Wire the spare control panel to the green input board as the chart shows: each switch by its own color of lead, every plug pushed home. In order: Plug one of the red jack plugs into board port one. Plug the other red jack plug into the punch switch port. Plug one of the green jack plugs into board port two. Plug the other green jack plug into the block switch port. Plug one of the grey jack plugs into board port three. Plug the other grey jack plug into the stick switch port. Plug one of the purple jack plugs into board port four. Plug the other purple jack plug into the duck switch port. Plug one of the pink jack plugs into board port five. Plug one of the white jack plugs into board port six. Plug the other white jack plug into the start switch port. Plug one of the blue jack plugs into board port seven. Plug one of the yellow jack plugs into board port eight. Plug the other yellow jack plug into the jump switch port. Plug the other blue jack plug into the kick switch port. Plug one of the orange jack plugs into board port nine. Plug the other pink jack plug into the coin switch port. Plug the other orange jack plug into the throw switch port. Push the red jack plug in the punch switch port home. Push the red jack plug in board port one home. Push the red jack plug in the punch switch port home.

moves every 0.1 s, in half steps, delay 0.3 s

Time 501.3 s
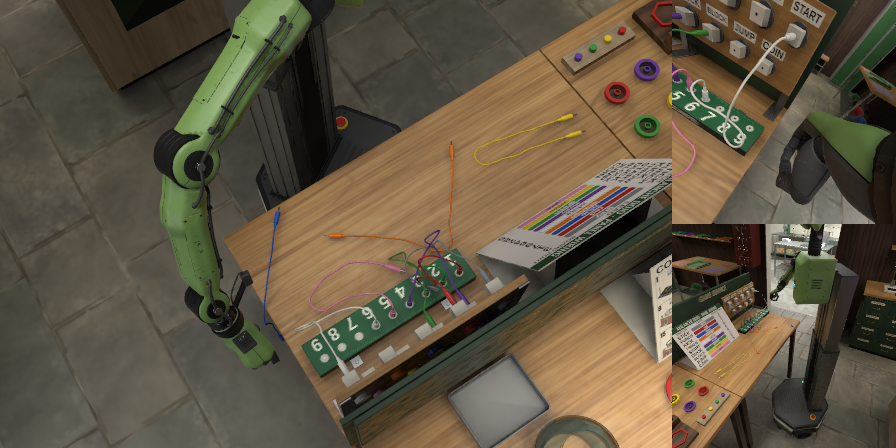C569 R439894338506598517563510423000t517540606i519549607m507545562r490543555e419792397

R515428517509452479500m499500505r500498507
R523424519504450476500m500500503r500499505
R533422518500448472500t500498499m500500502
R539424522498446472500m500500502
R546426525496446470500m500500502
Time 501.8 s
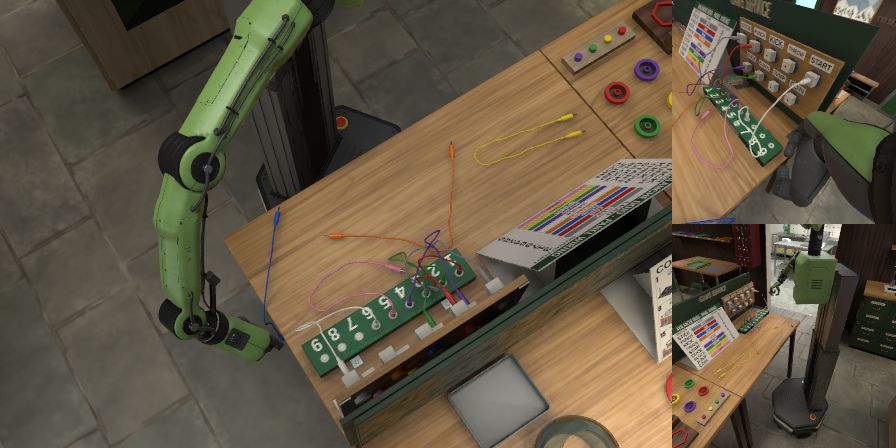C569 R440878342511595529588504452008t517531607i518563608m506544570r490540564e421790394

R548430529496446470500m500500502
R550436531496446470500m500500502
R552442535496448470500m500500502
R553448539496448470500
R555454543496448468500
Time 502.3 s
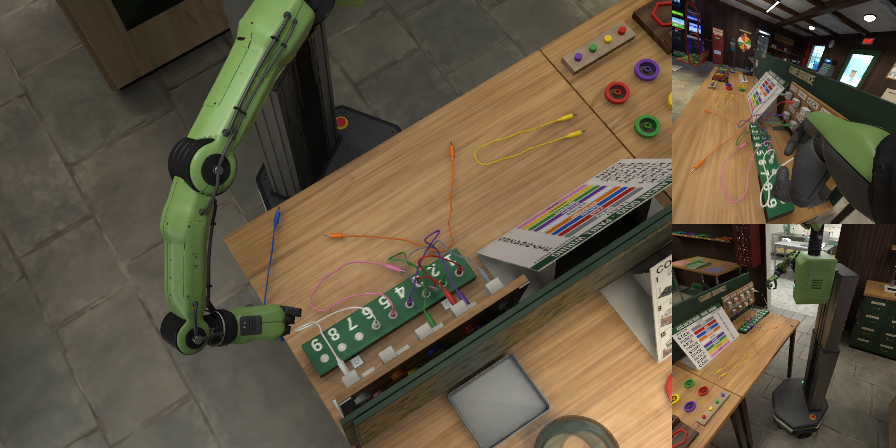C569 R451859348520592533598479499009t517530606i518564608m506544573r490540566e427786390

R557460544494450468500
R559464546494450468500
R563466548494450468500
R567468552494450468500
R574470553492450468500
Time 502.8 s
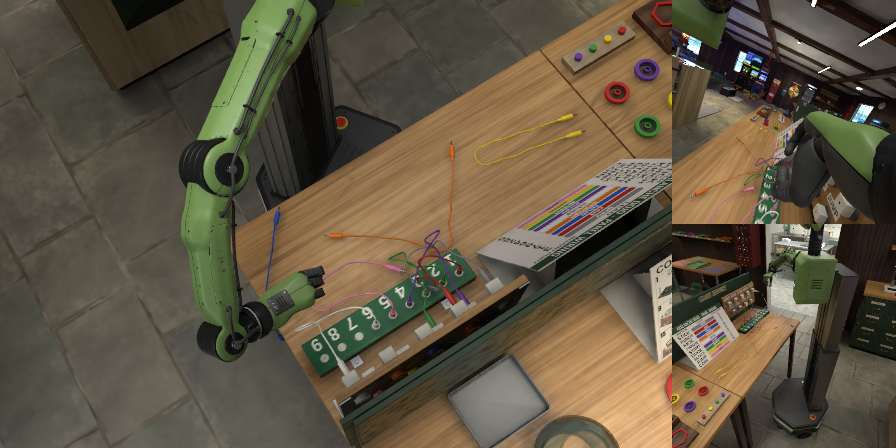C569 R466846358528588539577455544009t517530606i518564608m506543574r490540566e433781386

R578470555492452466500
R584468557490452467500
R586466557488452469500
R586464559486450471500
R586464557484452471500
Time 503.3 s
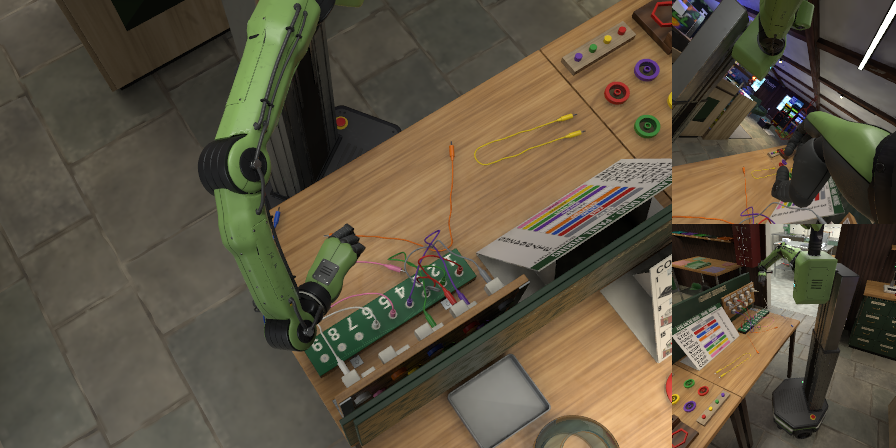C569 R486838372534582547533443575009t517530606i518564608m506543574r490540566e443772382

R584464553482452469500
R581462551480452469500
R577460549480452473500
R575458547480452475500
R571458548480450475500
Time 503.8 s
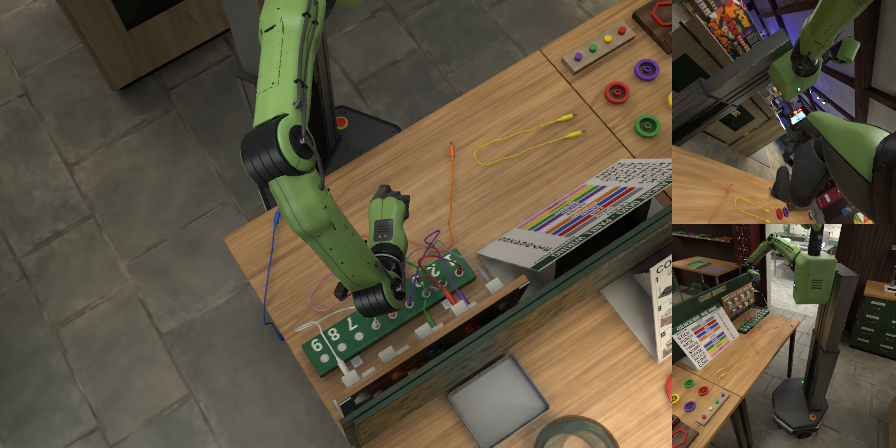C569 R509829386533580550480454587009t517530606i518564608m506543574r490540566e462757380

R563462544482452477500
R538476528491470487500
R511490509498490494500
hold
hold
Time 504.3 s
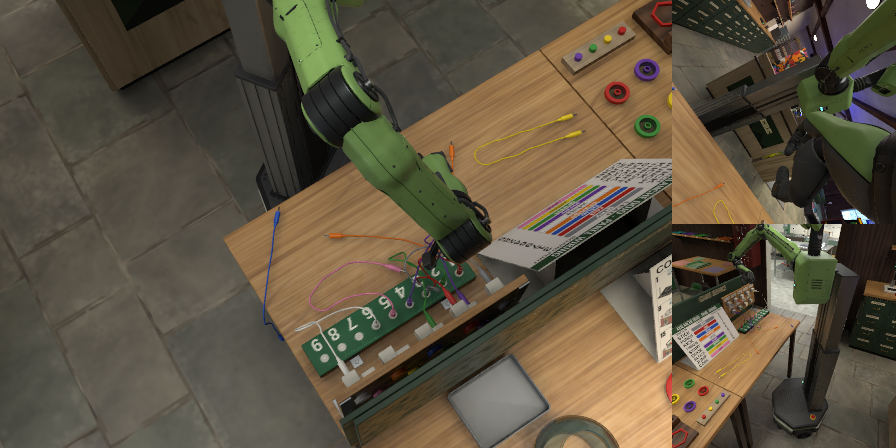C569 R528818398528582549436478574009t517530606i518564608m506543574r490540566e486739388

hold
hold
R504500504
hold
hold
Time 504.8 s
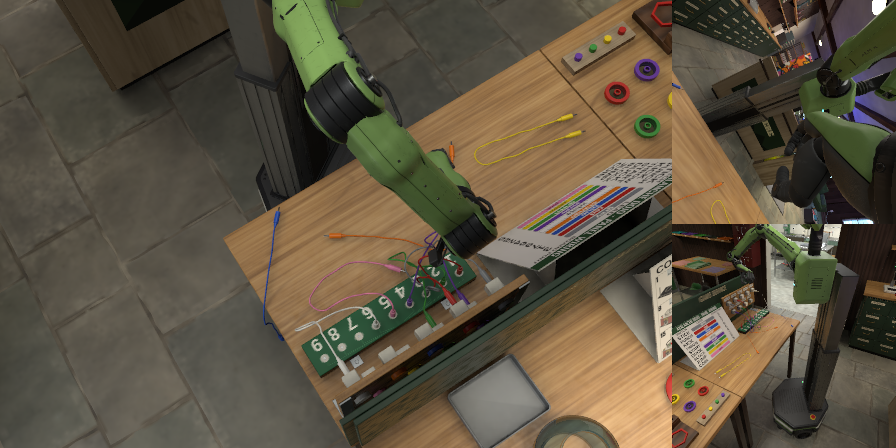C569 R528818398529582550435479573009t517530606i518564608m506543574r490540566e488737390

R500500498500500500500
hold
hold
B498500503
B492500513
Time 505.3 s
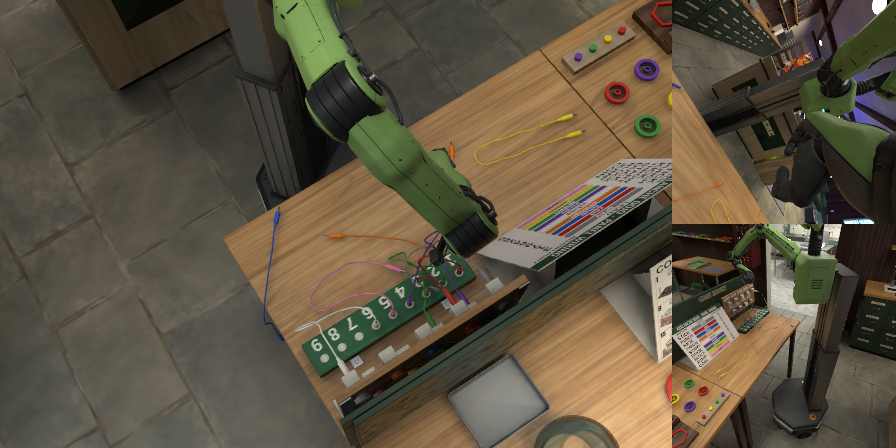C569 R528818398529582549435479573009t517530606i518564608m506543574r490540566e488737390

R498498502 B482500527
B473499541
B465498553
R496498506 B459498563
R500500504 B454497569
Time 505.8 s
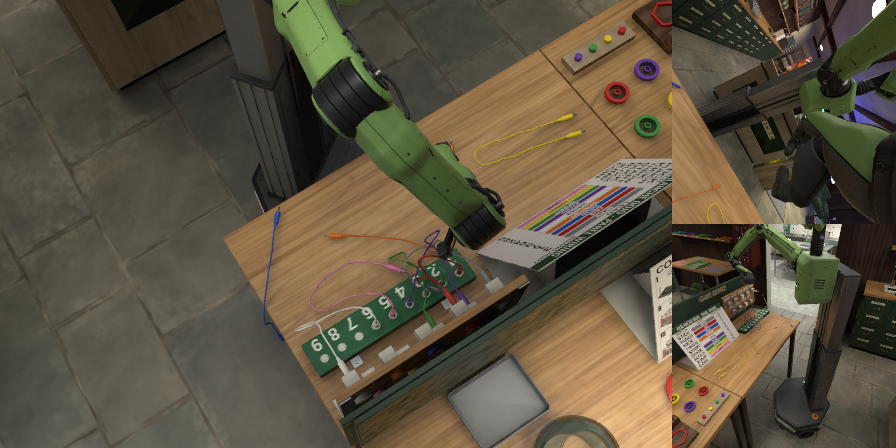C569 R530818403526582551431479569009t517530606i518564608m506543574r490540566e489737392

B451497574
B449496576
R498498500500500500500 B451497574
B454497569
B458497562
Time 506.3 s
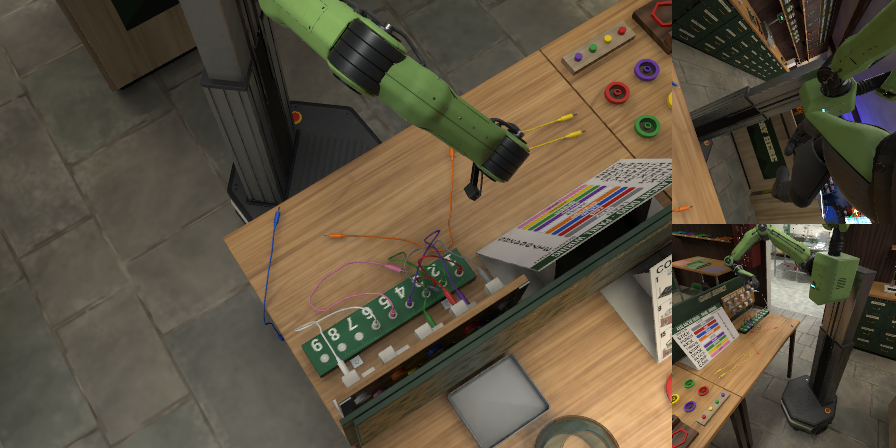C569 R531818429513582556416479550009t517530606i518564608m506543574r490540566e495737407

R504502498 B464498554
B472499541
R504502498 B480499529
R504502498 B489499516
B493499500
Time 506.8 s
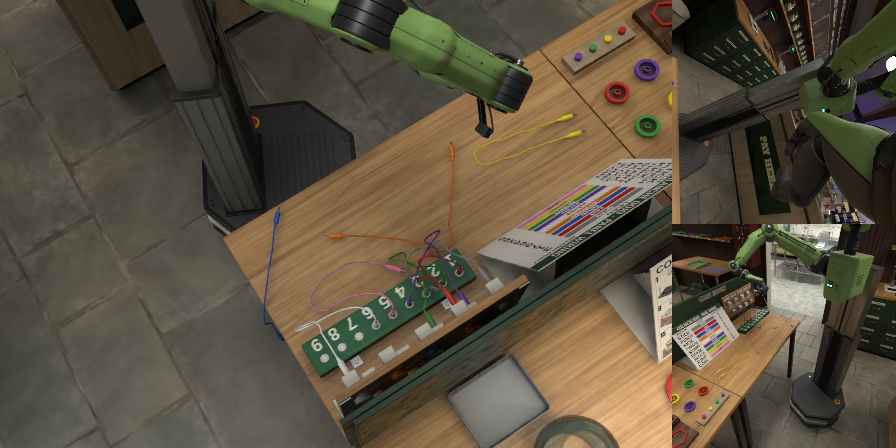C569 R526818454499582557406479528009t517530606i518564608m506543574r490540566e497737426

B487500485
R500500498 B473500471
R490496495 B460501458
B449502446
B442503439
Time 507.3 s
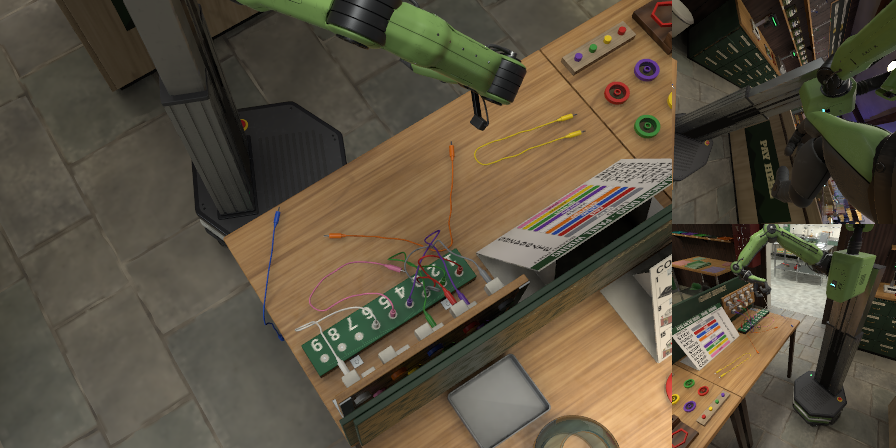C569 R520819452498582557407478529009t517530606i518564608m506543574r490540566e488737424

B438503437
R500500504500502500500 B438503437
R502500504 B442503440
B449503447
B459502458
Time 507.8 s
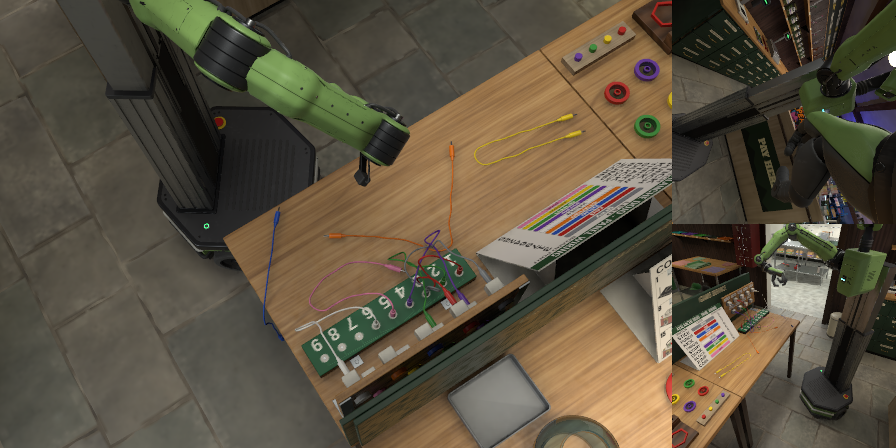C569 R476818432510582556414479546009t517530606i518564608m506543574r490540566e448737411

B472501471
R512502503 B486501486
R514504503500498502500
hold
hold
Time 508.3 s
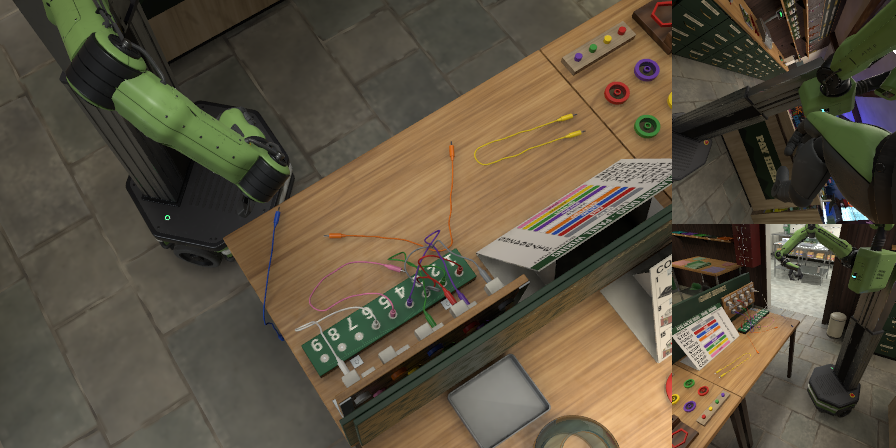C569 R439817421520582554423479560009t517530606i518564608m506543574r490540566e404737405

hold
hold
hold
hold
hold
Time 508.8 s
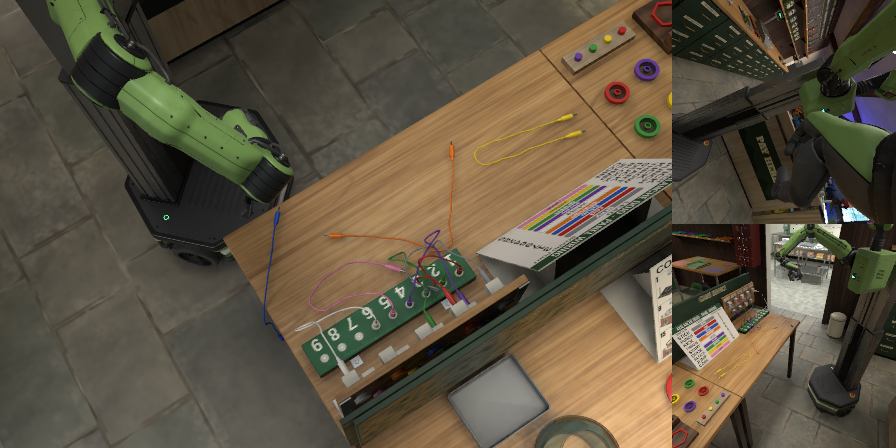C569 R440818422519582554422479559009t517530606i518564608m506543574r490540566e403737405

R502500500
hold
R498502500
R500508502e500508500
R502514502e500516500
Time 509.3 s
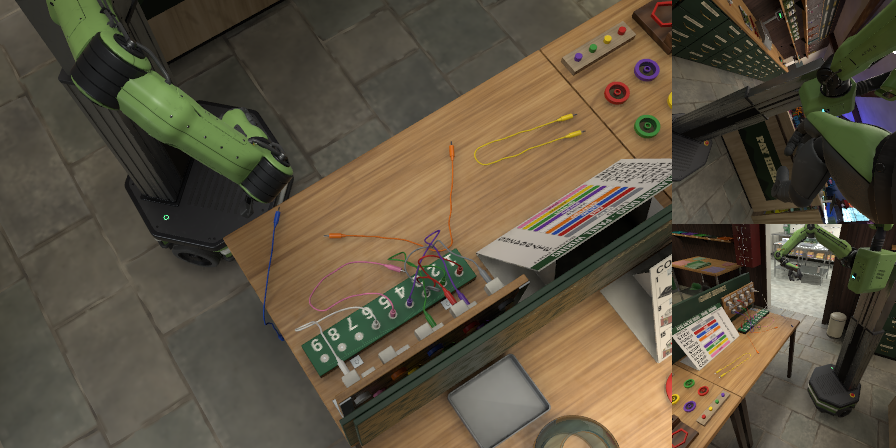C569 R440818422519582554422479559009t517530606i518564608m506543574r490540566e403737405

R502522500e500522500
R500528500e500528500
R500534500e500534500
R500540500e500540500
R500546500e502544500
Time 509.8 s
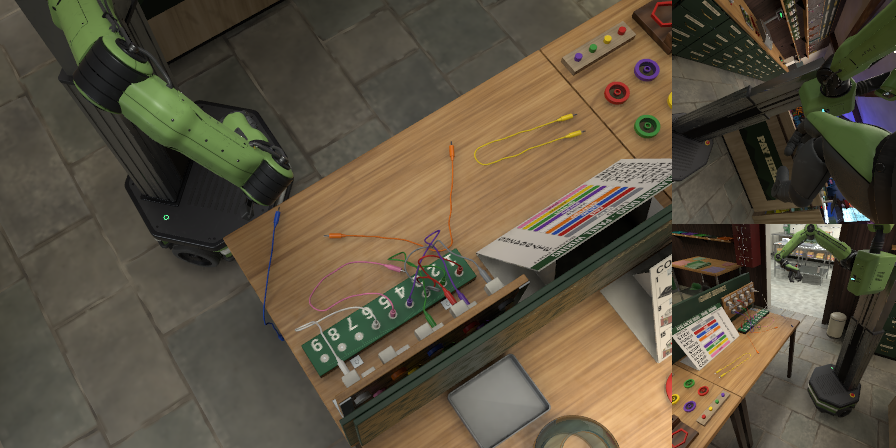C569 R440822422519582554422479559009t517530606i518564608m506543574r490540566e403740405

R500554502e504546500
R500550502e502546500
R502546500e500544500
R502544500e500544500
R500546502e502546500
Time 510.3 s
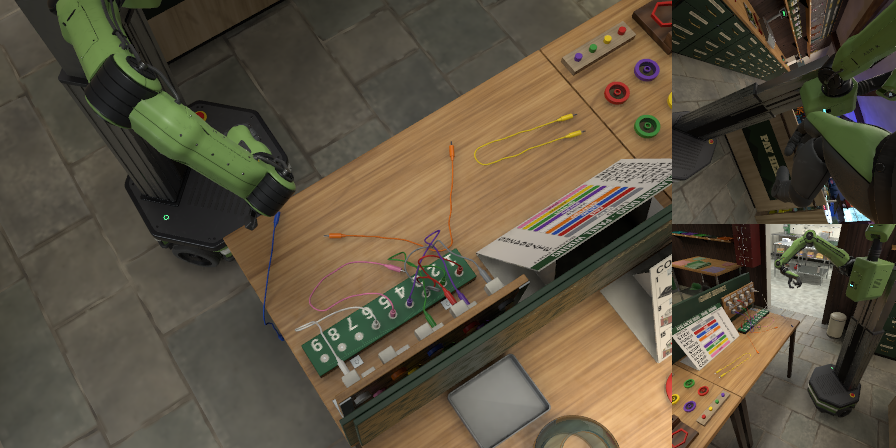C569 R440835422519582554422479559009t517530606i518564608m506543574r490540566e403754405

R500546502e500544500
R502544500e500544500
R502544500e500544500
R500544500e500544500
R500546500e502544500
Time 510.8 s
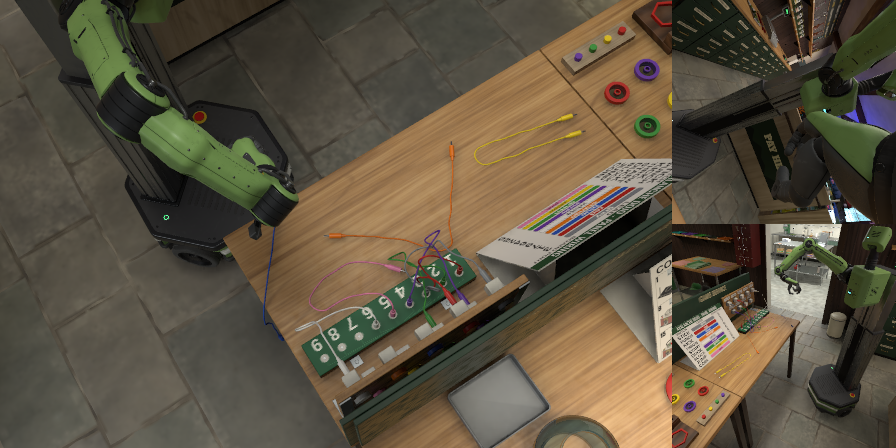C569 R440848422519582554422479559009t517530606i518564608m506543574r490540566e403766405

R500544500e500542500
R502544502e500542500
R502542502e500542500
R500544502e500544500
R500546500e500546500
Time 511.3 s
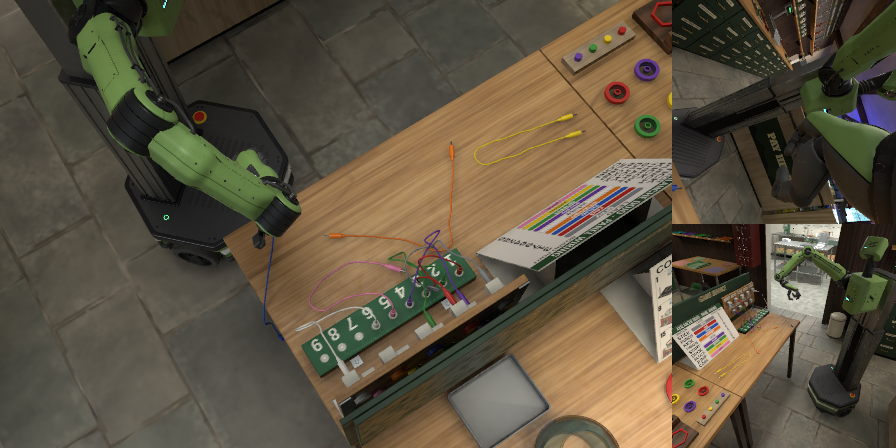C569 R440859422519582554422479559009t517530606i518564608m506543574r490540566e403776405

R500548500e502546500
R502544500e500544500
R502544500e500544500
R500544500e500544500
R500546502e502544500
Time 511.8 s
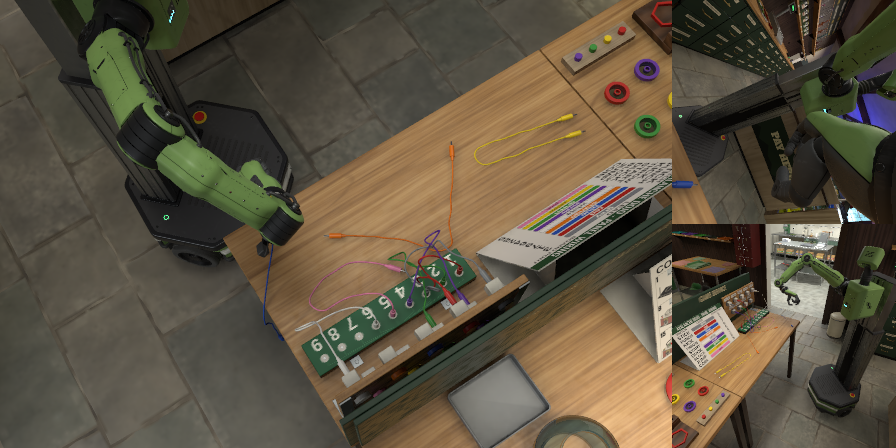C569 R440871422519582554422479559009t517530606i518564608m506543574r490540566e403788405

R500546502e500544500
R502544500e500544500
R502546500e500544500
R500548500e502546500
R500544502e500544500
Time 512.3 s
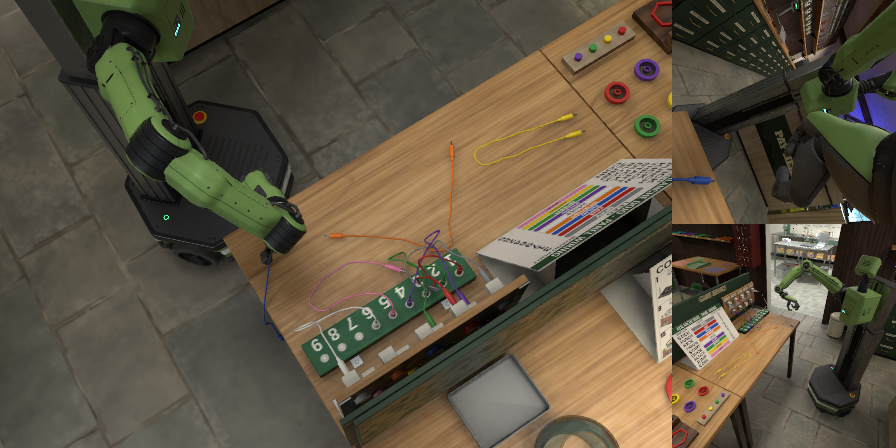C569 R440883422519582554422479559009t517530606i518564608m506543574r490540566e403800405

R500542500e500542500
R500540500e500542500
R500544500e500542500
R502542502e500542500
R502544502e500542500
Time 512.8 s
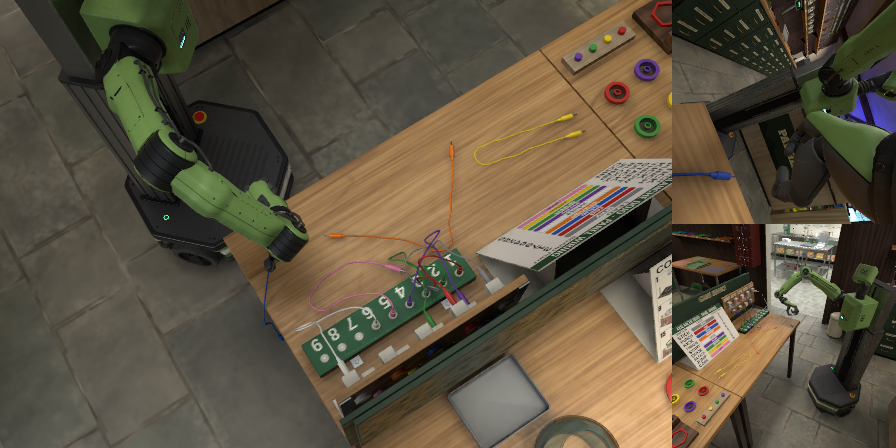C569 R440895422519582554422479559009t517530606i518564608m506543574r490540566e403812405

R502542500e500544500
R500538500e498542500
R500530500e496536500
R500522502e498526500
R500516500e500516500
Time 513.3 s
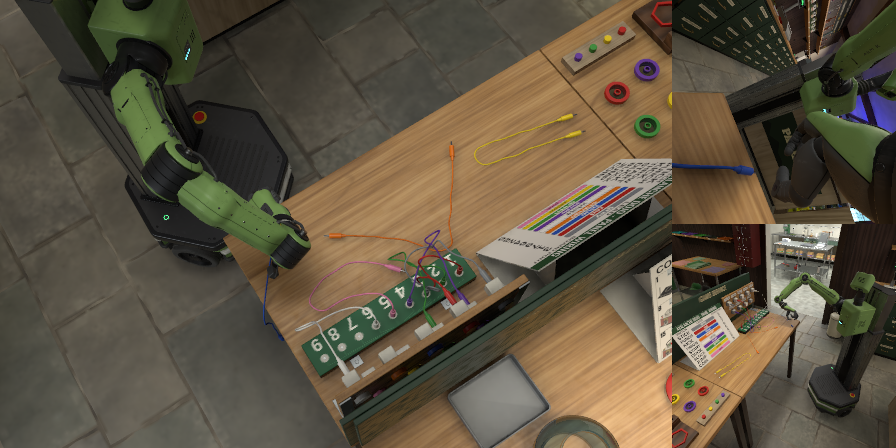C569 R440906422519582554422479559009t517530606i518564608m506543574r490540566e403824405

R500510500e502508500
hold
hold
hold
hold
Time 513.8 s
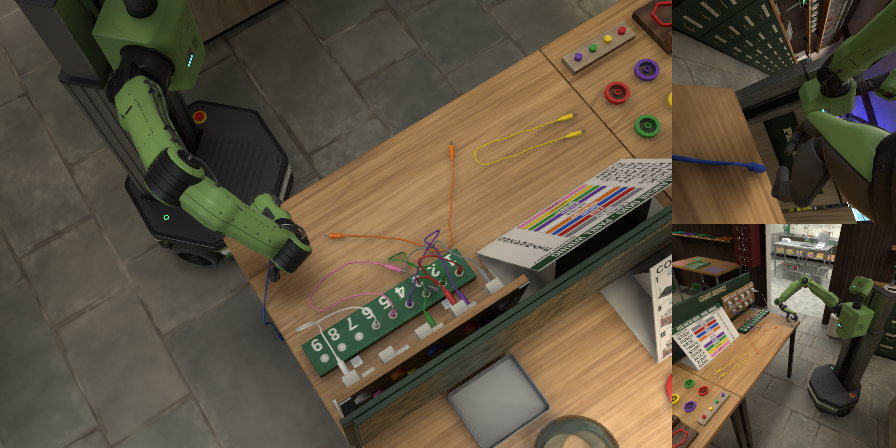C569 R440911422519582554422479559009t517530606i518564608m506543574r490540566e403830405

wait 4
R500506500507488488500
R500512500516476475500
R500516500520472469500
R500520498520474469500
R500524498518474471500
R500528500516476473500
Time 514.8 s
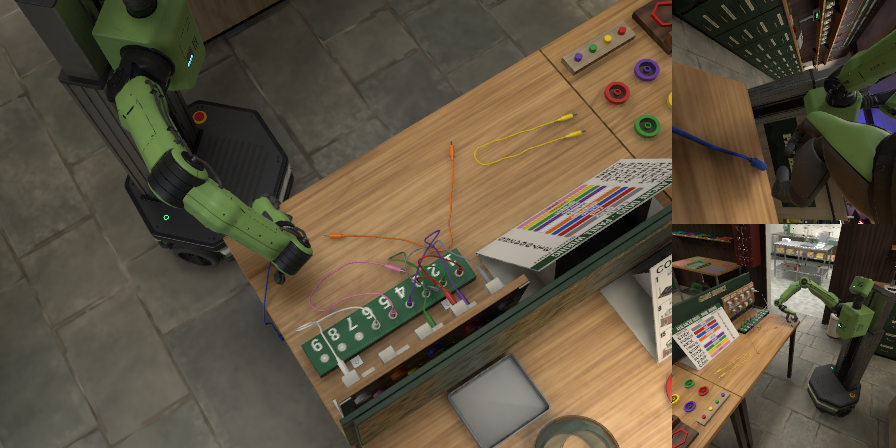C569 R440912422522575562414484549009t517530606i518564608m506543574r490540566e404832405

R502530500509486483500
R500530500501494492500
R500526500498498498500
R500520502496500500500
R502512502
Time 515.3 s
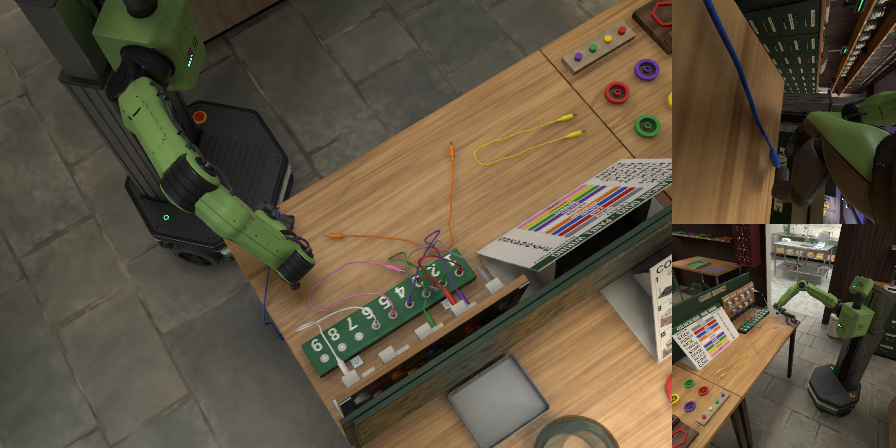C569 R440919422523561576405499530009t517530606i518564608m506543574r490540566e409837405

hold
Rt501500501
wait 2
Rt501504501i501495501
hold
Rt501504500
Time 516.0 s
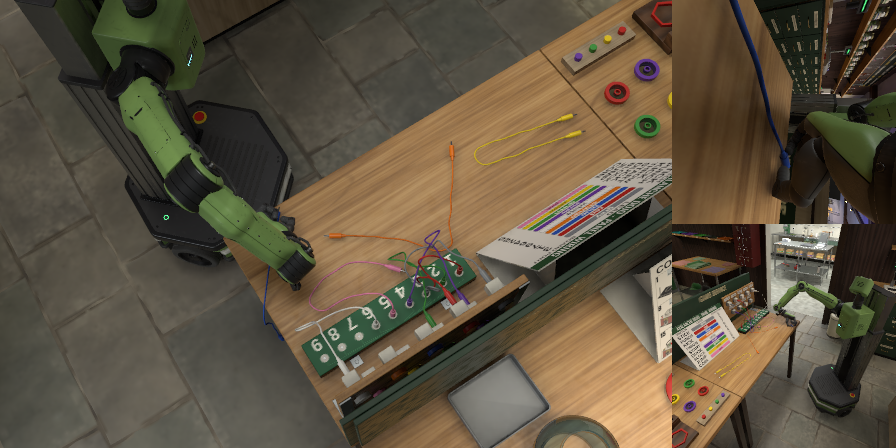C569 R440922422523562575405500530009t517530606i518565607m506543574r490540566e410839406

Ri501495500
Ri501494500
Rt500502500
Rt500502500i500494500
R502506498t501501499i501496498
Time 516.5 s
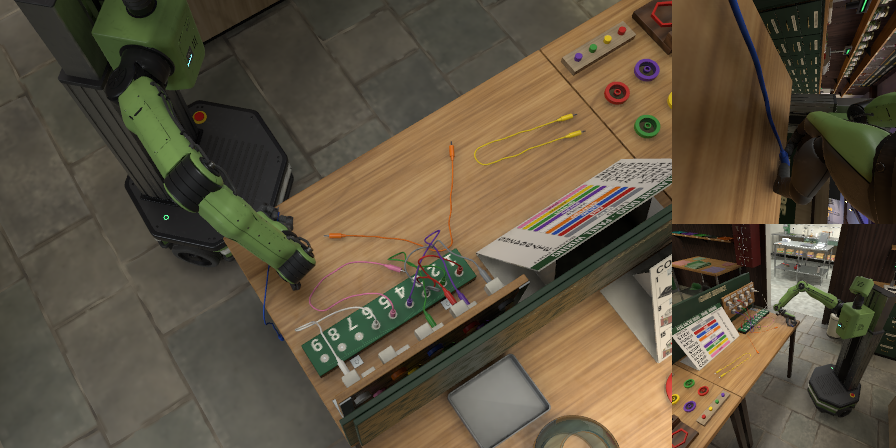C569 R440922422523562575405500530003t517534606i518561608m506543574r490540566e410839406

R502504498t501509494i502489493m500500497r500501498
Rt503516490i504483489r500500497
R500502498t502517489i504482488m500500497r500500497
Rt502518489i504481488m500500497r500500497
R500496500502500500500m500500497r500500497
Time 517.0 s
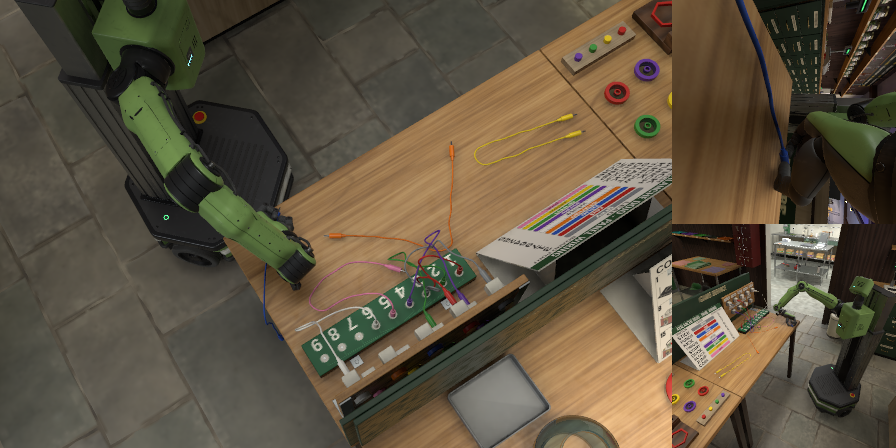C569 R440922422523562575405500530000t518536605i518559608m506544573r490541565e410839406

R500484500i504480487m500500497r500500497
R500472500504502500500t502517490i504482488m500500497r500501497
R500462500504502502500t501512493i502486491m500500497r500501497
R498468500t501508495i502490494m500500497r500501497
R500484500t500507496m500500497
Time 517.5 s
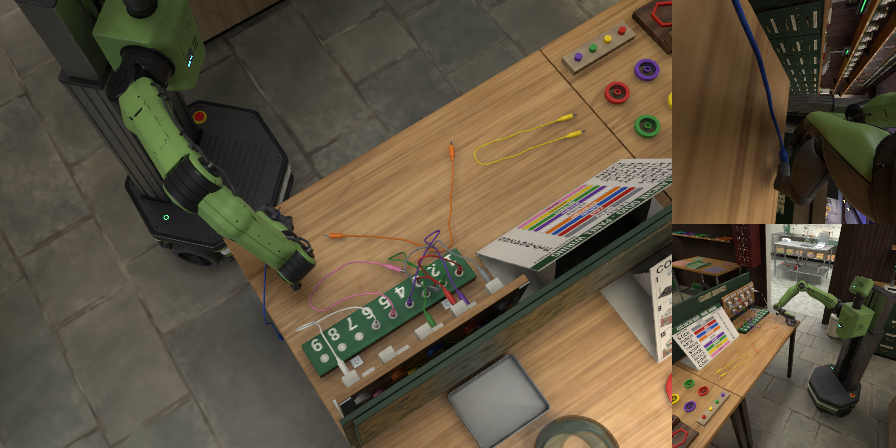C569 R440919422524561575405500530000t518536606i518558608m506544567r490541559e409837405

Rr500501499
Rt501508496m500501498
hold
hold
hold
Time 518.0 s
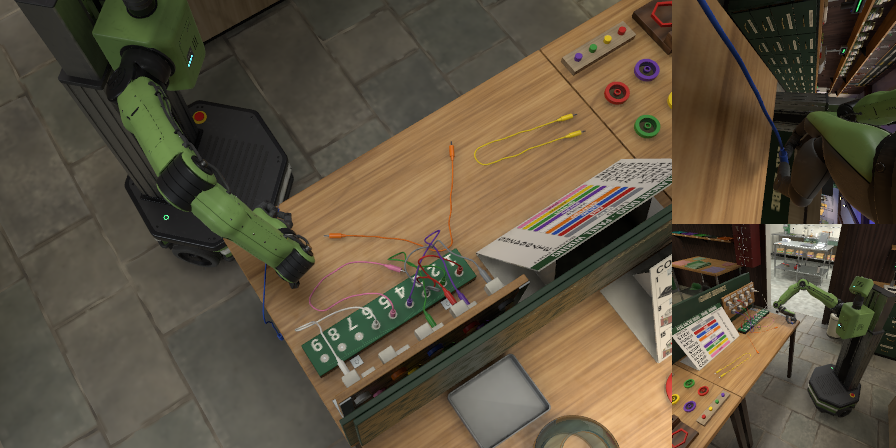C569 R440914422524560576405498531000t518535606i519558608m506544563r490542556e407836405

hold
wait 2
R510456497501504488500t501507497i501493496r500501500
R520410495502508476500t500506497
R518382497502510468500t500505498i500494497
R512376501504510464500i501494496
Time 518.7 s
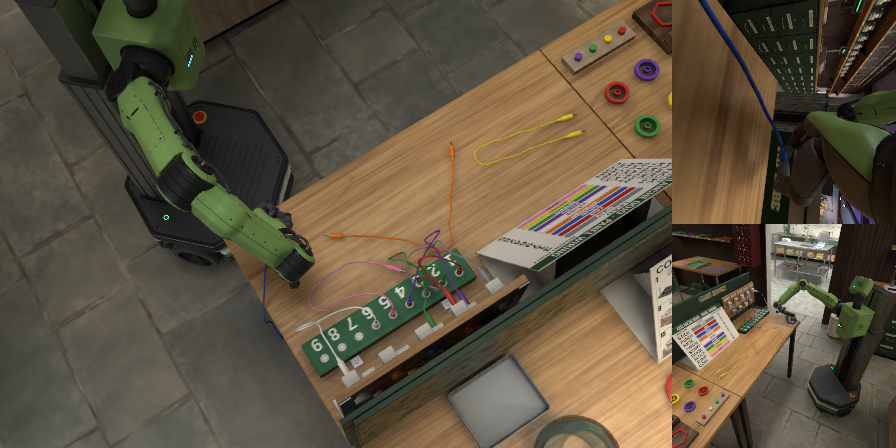C569 R440914422524560576405498531001t518535606i519558608m506545562r490542556e407836405

R504374504506508464500t500506497i501493496
R496386504506506468500t501507496
R494430504505502480500t501508496i502492495
R496476502503500492500t501509496i502491495
Rt500507496i501492495
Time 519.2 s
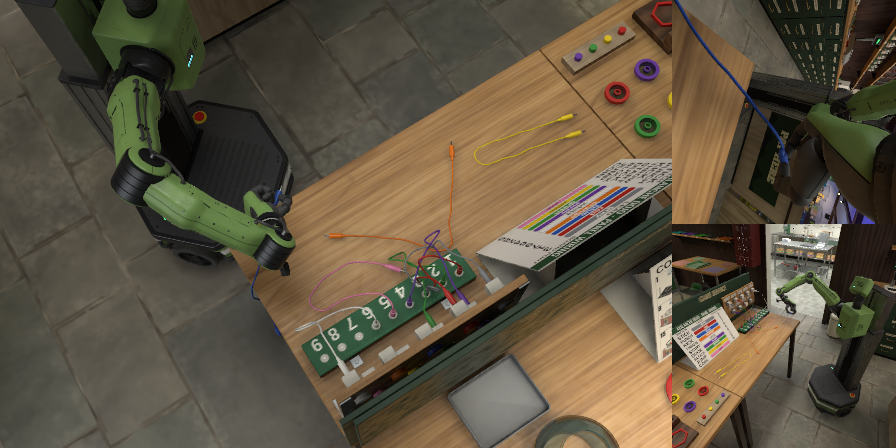C569 R445885422545549575411524538001t518535606i518558608m506545562r490543556e386823403

Rt500504498i500495497r500500499
Rt500503499i501496498
hold
Rm500500501r500500501
R500500500
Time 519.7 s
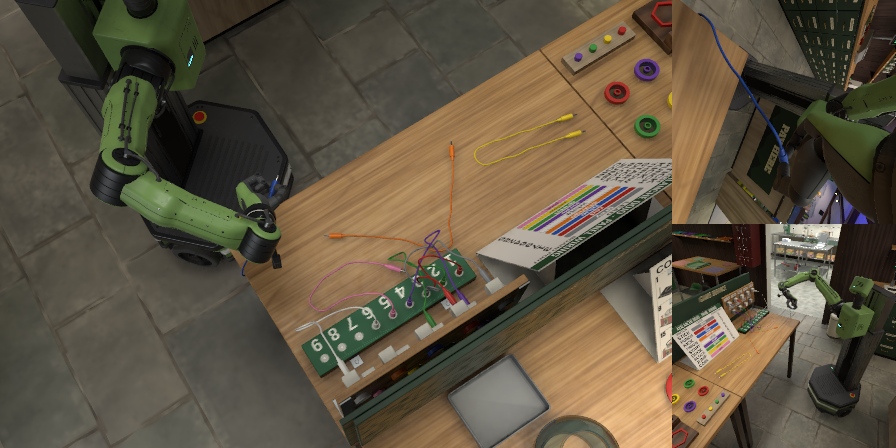C569 R445876422551543575414532540001t518535606i518558608m506545562r490543556e379821403

hold
hold
hold
hold
hold
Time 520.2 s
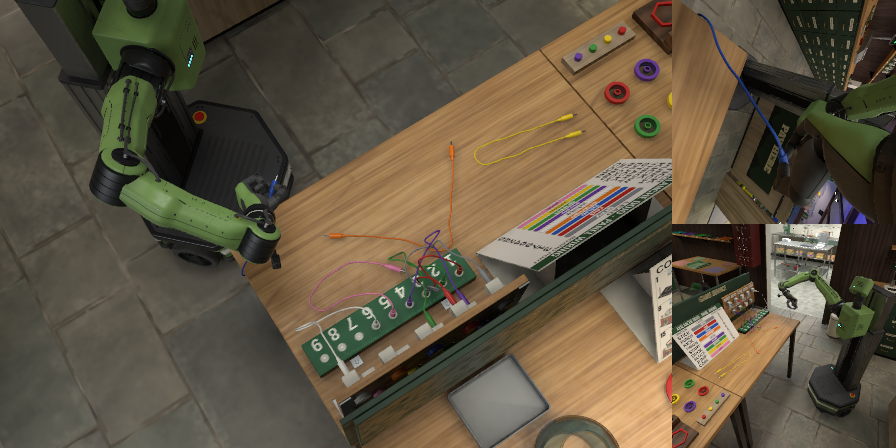C569 R444876422551543575414532540001t518535606i519558608m506545563r490543556e379821403

B504500504
B514500514
R504500502 B528501525
B542501532
B552501538
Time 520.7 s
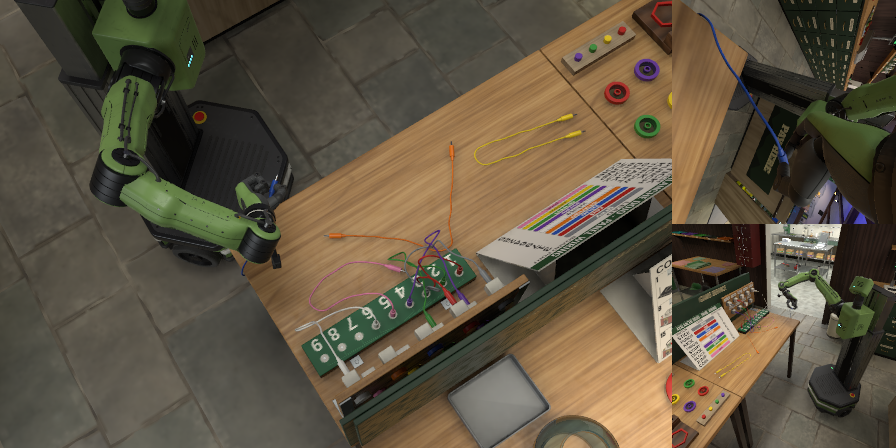C569 R446875423550542576413532539001t518535606i519558608m506545563r490543556e385821403

R504502502 B558501546
B559501551
B557501551
B550500546
B540500537
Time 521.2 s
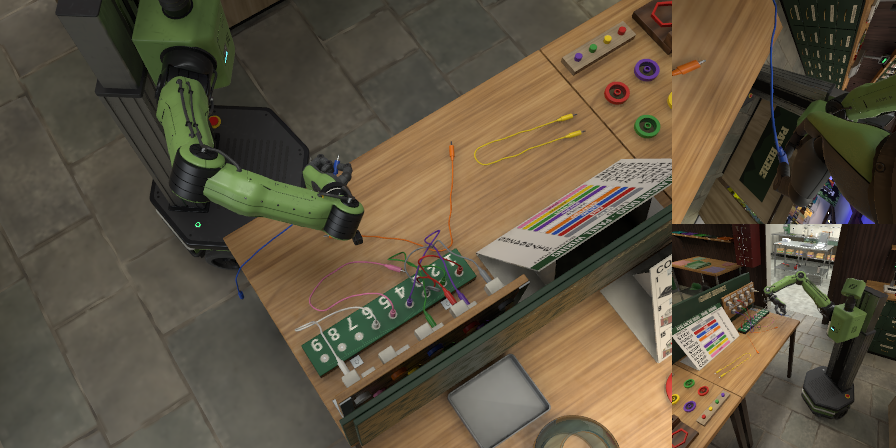C569 R483875435537543582409532525001t518535606i519558608m506545563r490543556e422821404

B527499525
B512498510
R494496498
hold
hold
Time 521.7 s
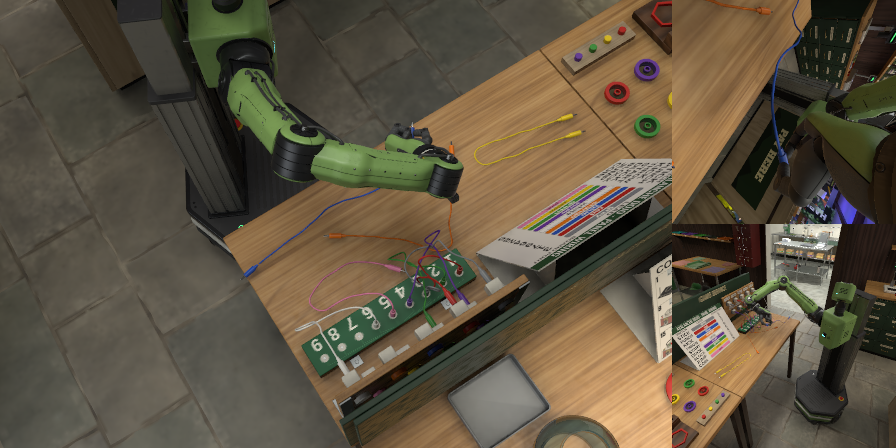C569 R520876452523543587406531510001t518535606i519558608m506545563r490543556e463821412

hold
hold
hold
hold
hold
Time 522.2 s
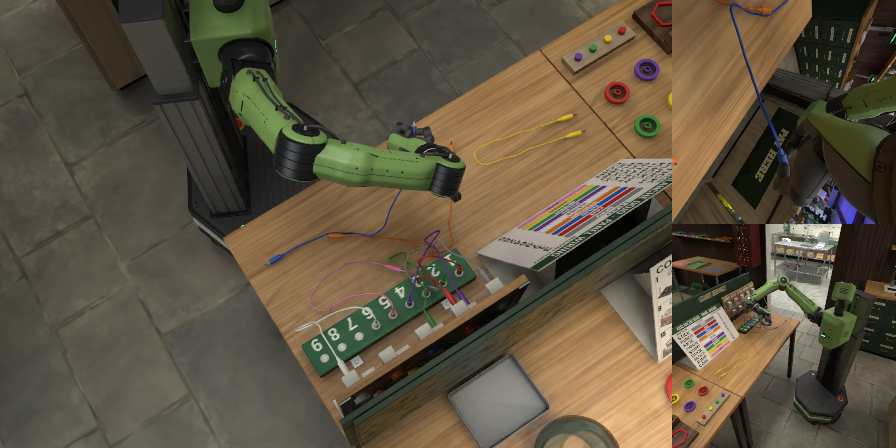C569 R519876452524543587406532510001t518535606i519558608m506545563r490543556e464821412

hold
R500466494496518504500 B500500500
R497432488495534510500t500504498
R491422487497542516500
R489434487499542520500t500505498i501495498
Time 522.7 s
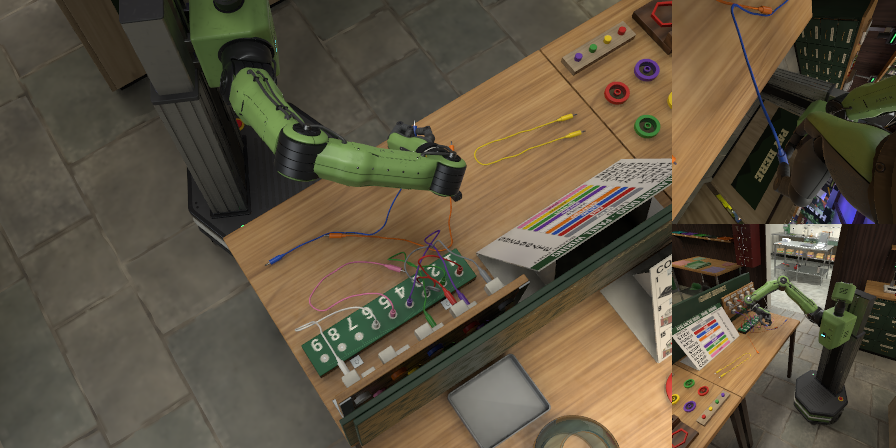C569 R520875452524543587406531511001t518535606i519558608m506545563r490543556e462821411

R489444487504540524500t500506497i501494497
R485448489506538528500t500505498i501495498
R481454491508536532500
R480460493510534535500t500504498i500496498
R480464495510532537500
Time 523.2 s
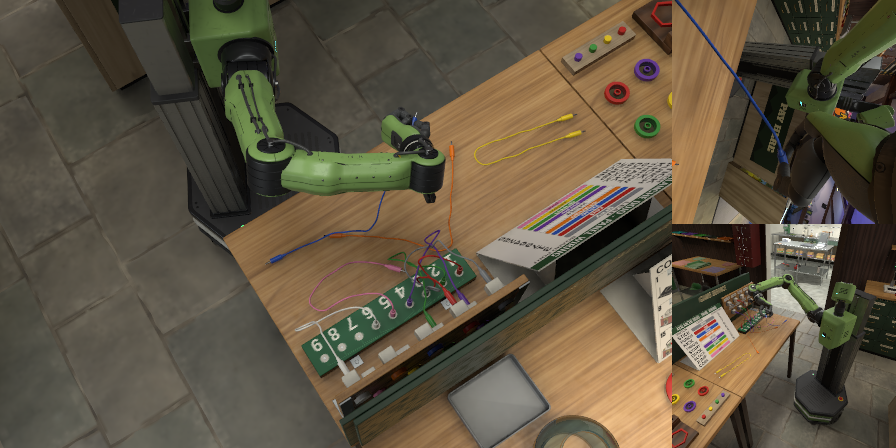C569 R518857448546551573412515545001t518535606i519557608m506545563r490543556e447824404

R478466497513530539500
R478470499515526541500
R478472499515524545500
R478474501515522547500
R478474505517520547500t501505498
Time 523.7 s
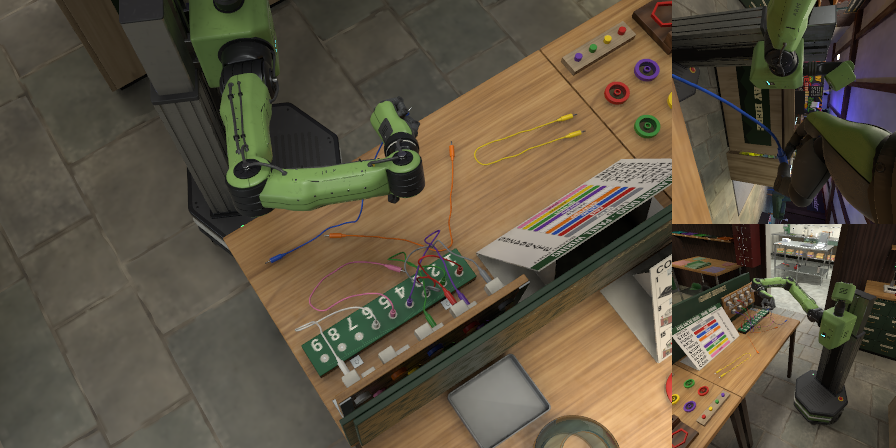C569 R514848446549559564428486568001t517535606i518557608m506545563r490543556e440831399

R478474505517516549500
R476474506517514551500i501495497
R478474507517512551500t500506497
R479474509517510551500t500507496i501494496
R479472509517506553500t501508496i502493496
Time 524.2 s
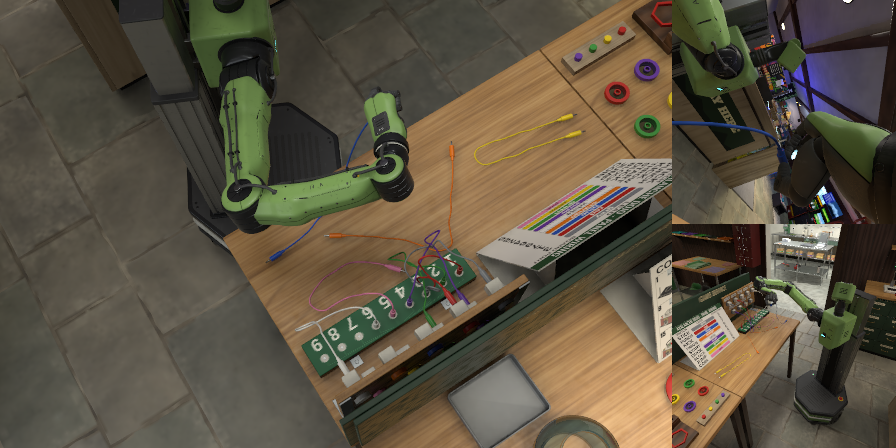C569 R507841447534568565456450575001t518535606i518557608m506545563r490543556e438842395

R479472509515504549500t501509495i502492495m500500499
R486482507510502531500t501506497i501494497r500500499
Rt500504498i500496498
hold
R500500500m500500501r500500501
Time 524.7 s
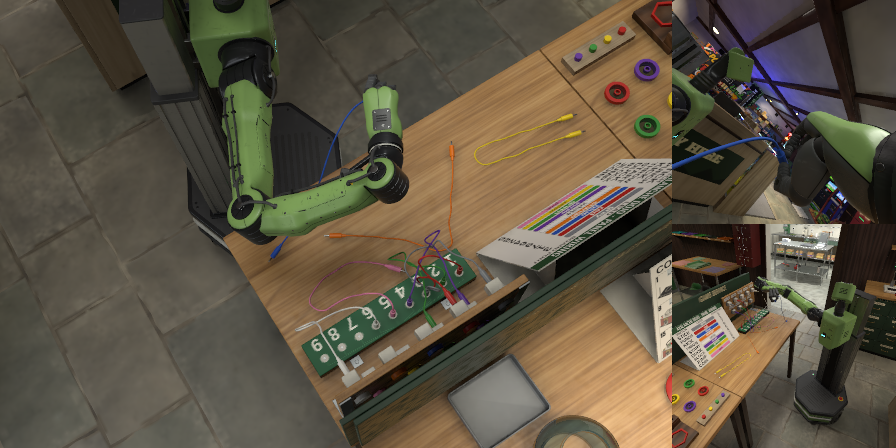C569 R500834449508567574491427568001t517535606i519557608m506545563r490543556e439852393

R500500500500500500500
hold
hold
hold
hold
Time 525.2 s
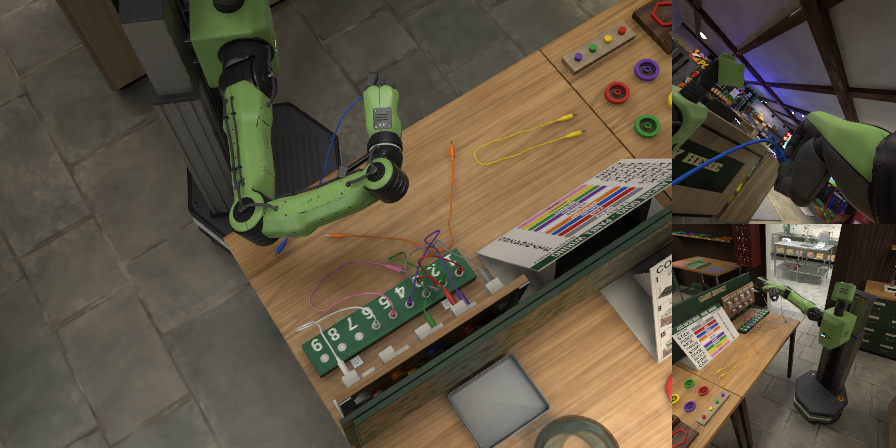C569 R500833450504566575495425566001t517535606i519557608m506545563r490543556e440853393

hold
hold
B501500498
B505500490
B512500478
